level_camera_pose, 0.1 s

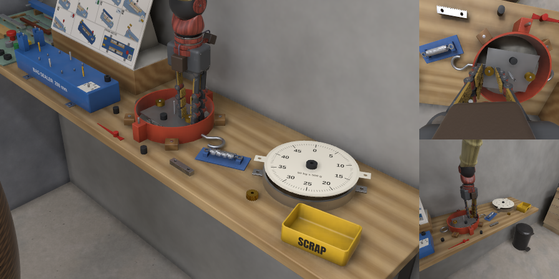R -49 670 1145, -1 100 -1, -82 0 57, 31. Camera 723, 0 55 84, 100 0 0
R488668536499600499418500557031

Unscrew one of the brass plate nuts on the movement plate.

R488668536499600500418500557014
